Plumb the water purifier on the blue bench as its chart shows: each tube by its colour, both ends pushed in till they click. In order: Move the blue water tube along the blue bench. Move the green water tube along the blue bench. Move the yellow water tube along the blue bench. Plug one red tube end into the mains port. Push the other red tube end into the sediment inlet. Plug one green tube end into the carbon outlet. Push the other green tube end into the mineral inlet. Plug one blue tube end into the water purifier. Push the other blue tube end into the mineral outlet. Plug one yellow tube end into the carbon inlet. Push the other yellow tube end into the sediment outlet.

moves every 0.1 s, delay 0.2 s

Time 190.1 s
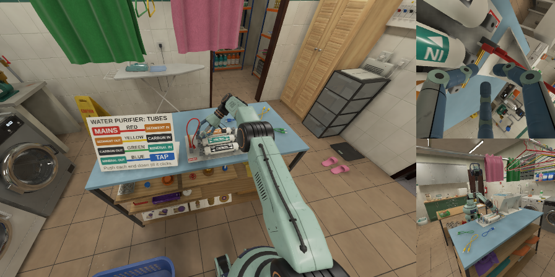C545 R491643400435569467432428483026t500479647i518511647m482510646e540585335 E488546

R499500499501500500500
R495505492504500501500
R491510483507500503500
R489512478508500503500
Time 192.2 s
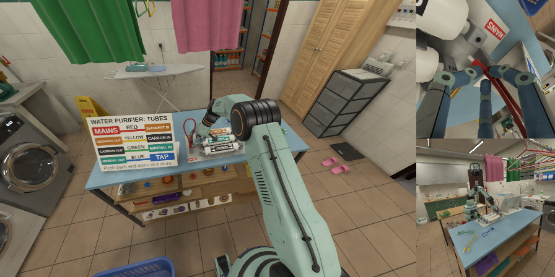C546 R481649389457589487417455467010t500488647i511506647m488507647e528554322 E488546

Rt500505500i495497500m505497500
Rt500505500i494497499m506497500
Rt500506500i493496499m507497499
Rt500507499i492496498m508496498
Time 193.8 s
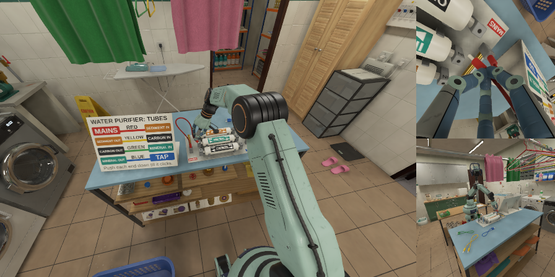C546 R484637390462592489414461467000t500496648i507504650m493504649e530549319 E488546

Rt500517490i476487483m522487484
Rt500518489i475486482m523487483
Ri474485481m524486482
Rt500519489
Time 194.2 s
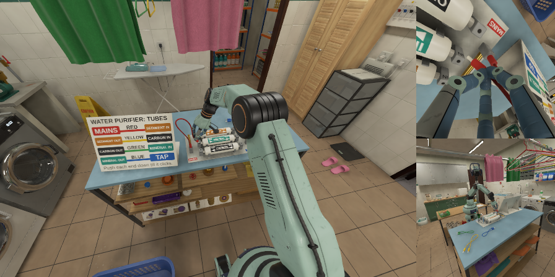C546 R484637390462592489414461467000t500496648i507504650m493504649e530549319 E488546

R501497506500504503500
R503495515499510506500
R505494521498514508500
R505495523498515509500
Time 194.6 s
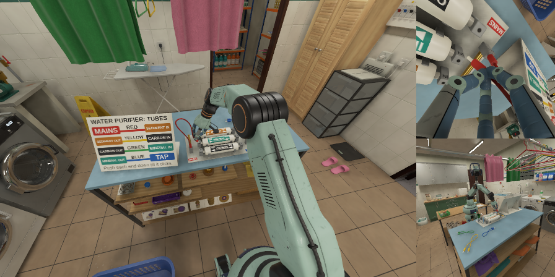C545 R485636392459591491414458470000t500497648i507504650m493504649e532550320 E488546

R504496523498515510500
R504497523498515510500
R505498523498514510500
R505500522497514510500
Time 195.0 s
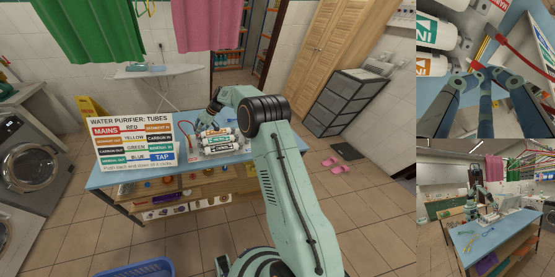C545 R486634402446584498416446491000t500497648i507504650m493504649e536554323 E488546

R505500523496514511500
R504500522496513511500
R503500516497509508500
hold
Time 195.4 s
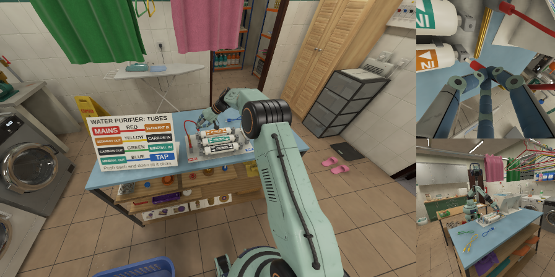C545 R488634412434575506426434510000t500497648i507504650m493504649e540560327 E488546

hold
hold
hold
R499505501498501504500
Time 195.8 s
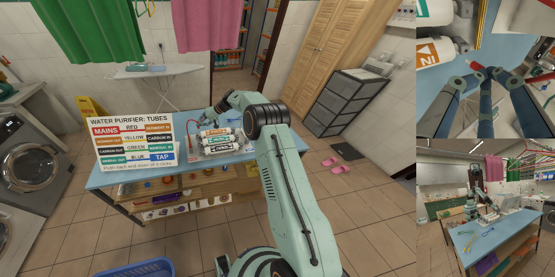C545 R488633415431572509430430516000t500497648i507504650m493504649e541561328 E488546

R497510501496501508500
R497512501495500510500
R498509501495500509500
R499506501497500506500
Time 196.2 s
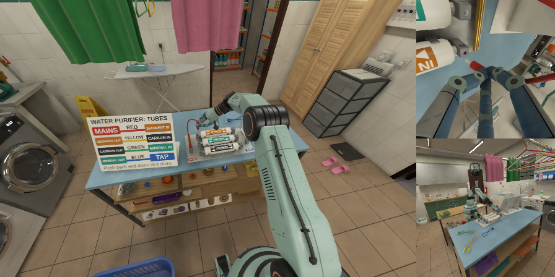C545 R487636415426567507435426519000t500497648i507504650m493504649e542567330 E488546

hold
hold
hold
Rt500514492i479488486m519489487
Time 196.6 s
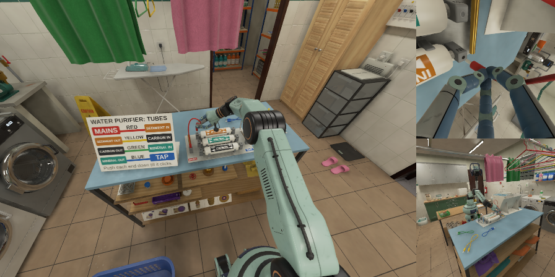C545 R487638416421561504441422521000t500497648i507504650m493504649e543570332 E488546

R500502500t500510494i484491490m514491491
R500506499
R500508500t500511494i482490489m516491490
R499506501t500513493i480489488m518490489
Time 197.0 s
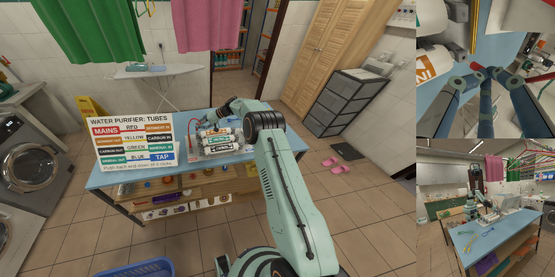C545 R487639415421561504441422521000t500496648i508504650m492505649e543571332 E488546

R497503502t500514492i478488486m520489487
R497503502t500515491i477487484m521487485
R497504503t500517490i475486482m523486483
R496505503t500518490i473484481m525485482
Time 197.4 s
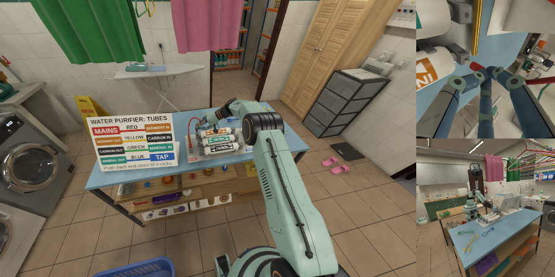C545 R486641416421561504441422521000t500497647i507504650m493505649e542573333 E488546

R498507502498500501500t500517490
R503508500496500504500
R505508499497500504500i473482480
R503507500498500502500
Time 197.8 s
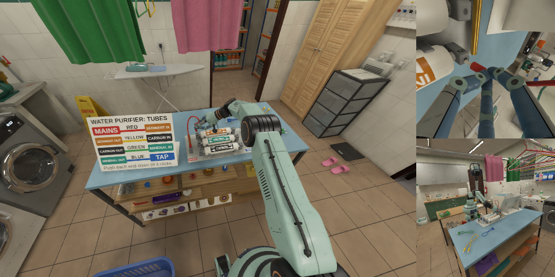C545 R486641417419559503443421523000t500500646i507507650m493507649e543576334 E488546

hold
hold
hold
hold
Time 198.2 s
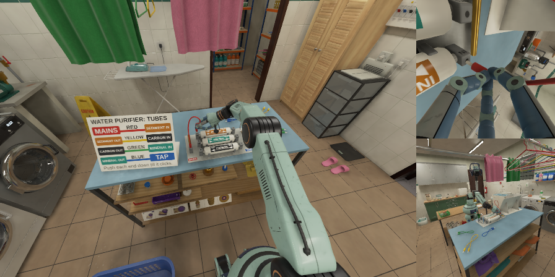C545 R486642417418557502445420523000t500501646i507507650m493507649e543577334 E488546

hold
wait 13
R500502500
R500497499500500500500
R502495497500500503500
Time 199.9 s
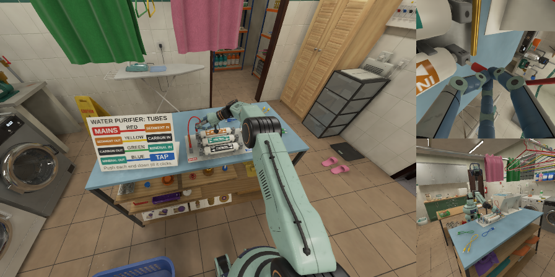C545 R486642417418557502445420524000t500500646i507507650m493507649e543577334 E488546

R505494496501501505500
R505496497
R501498499500500501500
R499500500
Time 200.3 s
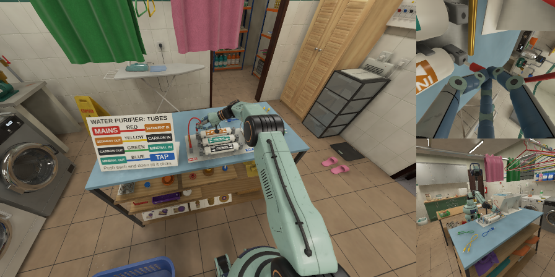C546 R488639416415553503449417523000t500498647i507505650m493506649e545574333 E488546

hold
hold
hold
hold
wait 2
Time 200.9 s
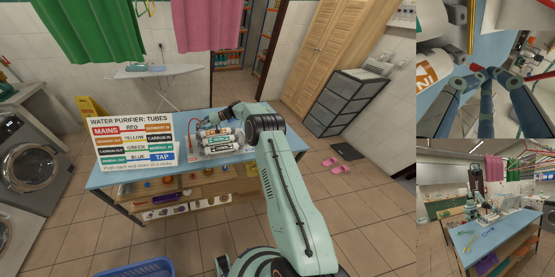C545 R488639415415553503449417523000t500498647i507505650m493506649e545574333 E488546

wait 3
R499503499
R498506498
R498506499
R497503501
R497502502
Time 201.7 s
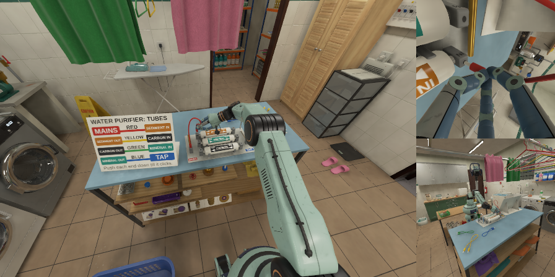C545 R487641415415553503449417523000t500498647i507505650m493506649e545574333 E488546

R497503502
R497504502
R497504503
R499504502498500501500
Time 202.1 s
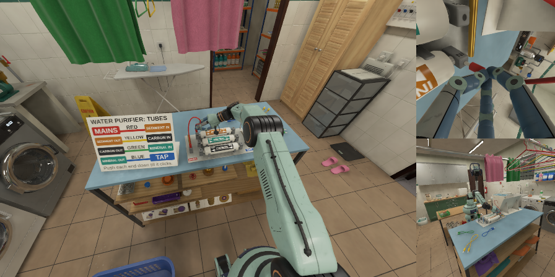C545 R486642416415553503449417523000t500499647i507505650m493506649e544577334 E488546

R502504501496500503500
R504505501495500504500
R504506501495500503500
R502505500497500502500
